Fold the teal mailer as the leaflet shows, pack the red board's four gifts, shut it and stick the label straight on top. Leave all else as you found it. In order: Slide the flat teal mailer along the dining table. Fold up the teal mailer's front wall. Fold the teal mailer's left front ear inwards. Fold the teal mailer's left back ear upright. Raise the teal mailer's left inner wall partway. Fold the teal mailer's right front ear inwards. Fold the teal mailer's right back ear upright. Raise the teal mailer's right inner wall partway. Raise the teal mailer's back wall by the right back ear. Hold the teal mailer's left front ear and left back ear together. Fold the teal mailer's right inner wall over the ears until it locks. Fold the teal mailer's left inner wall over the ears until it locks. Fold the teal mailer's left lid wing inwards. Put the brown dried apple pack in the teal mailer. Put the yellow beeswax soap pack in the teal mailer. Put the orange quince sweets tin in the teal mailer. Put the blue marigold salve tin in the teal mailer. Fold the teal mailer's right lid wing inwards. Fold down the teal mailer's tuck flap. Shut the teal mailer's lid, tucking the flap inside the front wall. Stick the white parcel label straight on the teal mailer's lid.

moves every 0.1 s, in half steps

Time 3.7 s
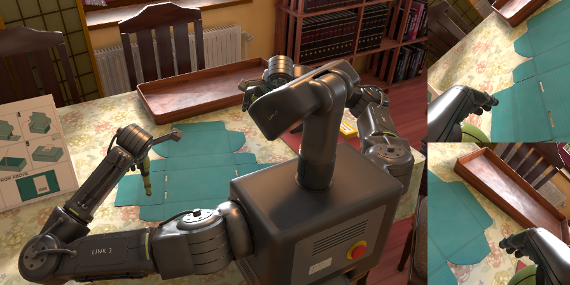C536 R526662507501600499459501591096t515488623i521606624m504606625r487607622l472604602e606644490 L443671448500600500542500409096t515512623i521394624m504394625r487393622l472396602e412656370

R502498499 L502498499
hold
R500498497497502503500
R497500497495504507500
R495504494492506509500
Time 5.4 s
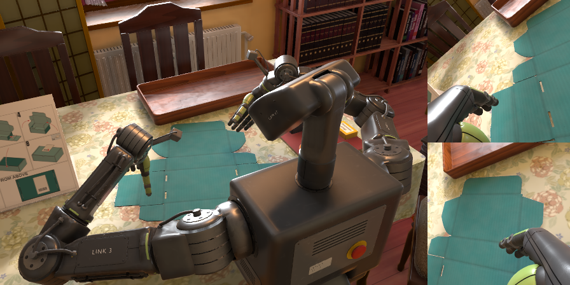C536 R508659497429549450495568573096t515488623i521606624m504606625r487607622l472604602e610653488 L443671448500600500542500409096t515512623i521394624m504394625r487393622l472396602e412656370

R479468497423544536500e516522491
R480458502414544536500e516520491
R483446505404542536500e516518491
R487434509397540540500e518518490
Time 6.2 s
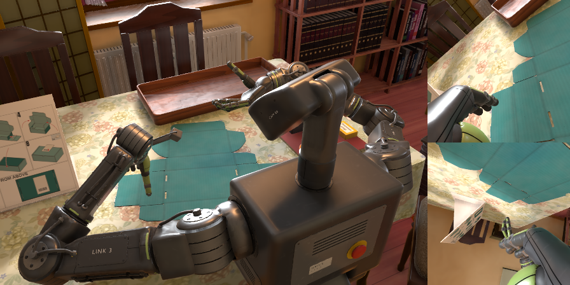C536 R502631504411455497460582460096t515488623i521606624m504606625r487607622l472604602e617660484 L443671448500600500542500409096t515512623i521394624m504394625r487393622l472396602e412655370

R511424530421514540500e512502495
R515436538424514538500e512502495
R518450548423516533500e512500495
R519468555423516528500e512498495
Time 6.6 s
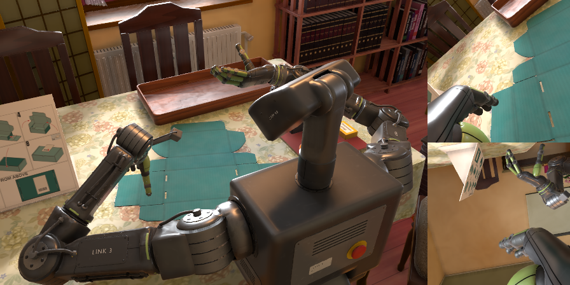C536 R505617514428443539436533431096t515488623i521606624m504606625r487607622l472604602e620659483 L443671448500600500542500409096t515512623i521394624m504394625r487393622l472396602e412656370

R520488562425518523500e510498496
R521508567422520518500e512500495
R521528567420520512500e510498496
R521544564419520507500e506496498
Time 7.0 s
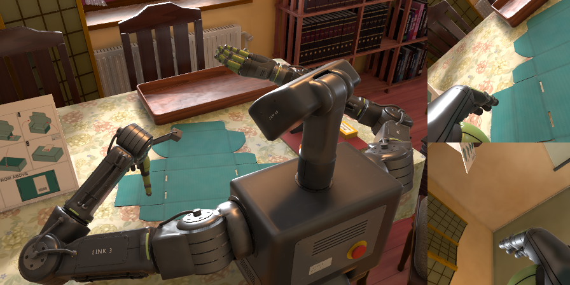C536 R511621532445475579424477440096t515488623i521606624m504606625r487607622l472604602e623659482 L443671448500600500542500409096t515512623i521394624m504394625r487393622l472396602e412656370

R522560561419522505500e504496499
R523574560414524499500e503492500
R525576553415526497500
R526574541418526495500
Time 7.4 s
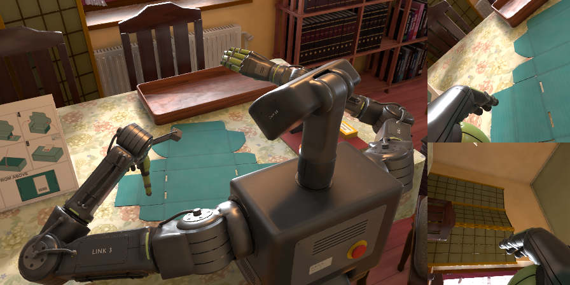C536 R516639545461529587416451479096t515488623i521606624m504606625r487607622l472604602e623657482 L443671448500600500542500409096t515512623i521394624m504394625r487393622l472396602e412655370

R526568533422526494500
R528554523430524493500
R529542515435524493500
R527532506438524493500
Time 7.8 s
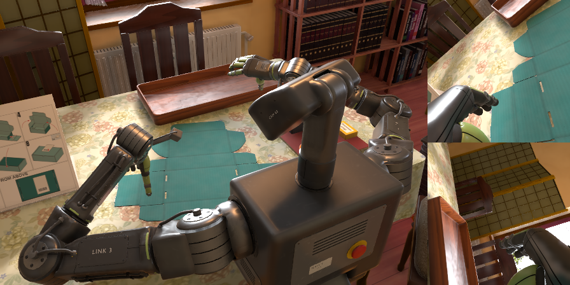C536 R522651549476568569413453516096t515488623i521606624m504606625r487607622l472604602e621652484 L443671448500600500542500409096t515512623i521394624m504394625r487393622l472396602e412655370

R526522499444522494500
R523512493451522493500
R522504489454520493500
R521500484458516494500
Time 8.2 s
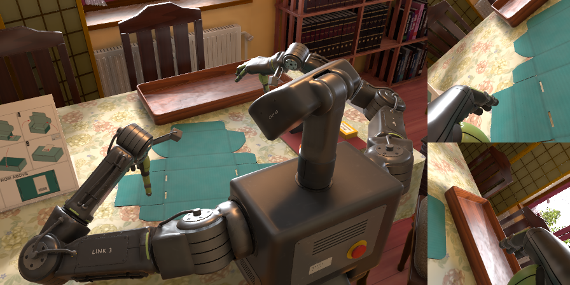C536 R528656547489591540416470546096t515488623i521606624m504606625r487607622l472604602e616647486 L443671448500600500542500409096t515512623i521394624m504394625r487393622l472396602e412655370

R520496480462514493500
R517492477468512494500
R516490478471512494500
R513490481475510496500
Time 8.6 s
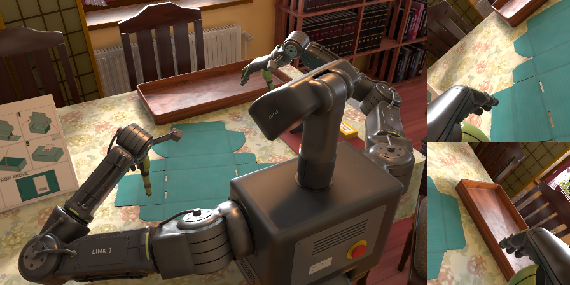C536 R532656542496599516421487559096t515488623i521606624m504606625r487607622l472604602e613643488 L443671448500600500542500409096t515512623i521394624m504394625r487393622l472396602e412655370

R510490481479506494500
R510490484483506496500
R509492486487504498500
R506494489490502498500
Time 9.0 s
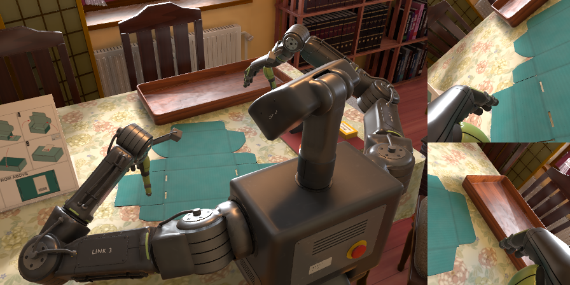C536 R534654538499600502423498564096t515488623i521606624m504606625r487607622l472604602e611640488 L443671448500600500542500409096t515512623i521394624m504394625r487393622l472396602e412655370

R503494495
R502496496
hold
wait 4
R502496499
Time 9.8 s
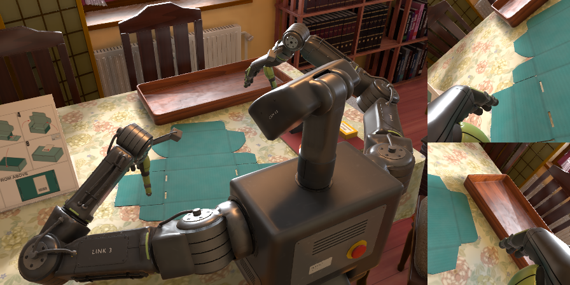C536 R534654537500600500423500564096t515488623i521606624m504606625r487607622l472604602e611640488 L443671448500600500542500409096t515512623i521394624m504394625r487393622l472396602e412655370

hold
hold
hold
B498502501
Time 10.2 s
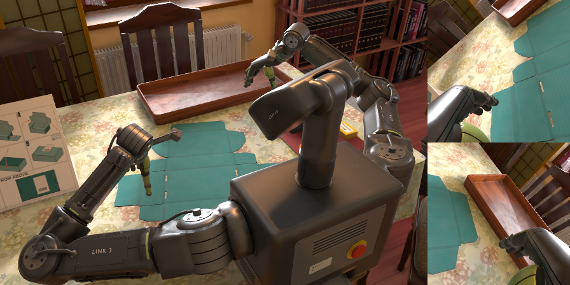C536 R534654537500600500423500564096t515488623i521606624m504606625r487607622l472604602e611640488 L443671448500600500542500409096t515512623i521394624m504394625r487393622l472396602e412655370

B490507505
B479514511
B467522518
B458528522
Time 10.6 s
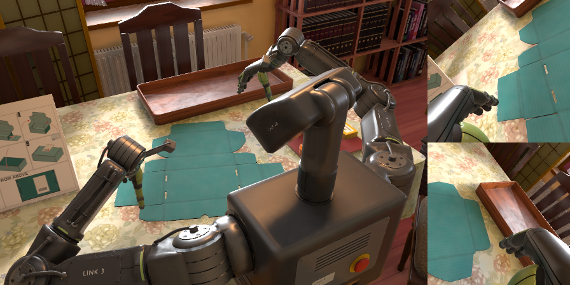C536 R528654528500600500421500562096t515488623i521606624m504606625r487607622l472604602e606639481 L440671436500600500544500410096t515512623i521394624m504394625r487393622l472396602e411655356

B452532525
R500498497 B450534526
B450533526
B454530524
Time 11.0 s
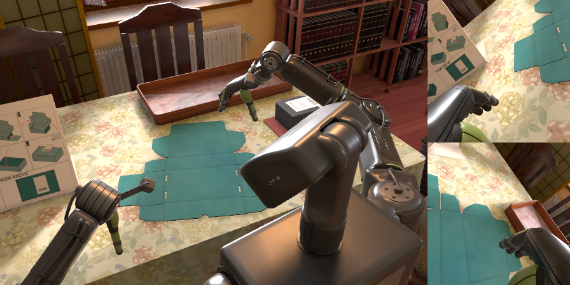C536 R512653499500600500417500555096t515488623i521606624m504606625r487607622l472604602e594640460 L432671401500600500551500414096t515512623i521394624m504394625r487393622l472396602e409655320

B462526520
B471520515
B482512510
B493504504
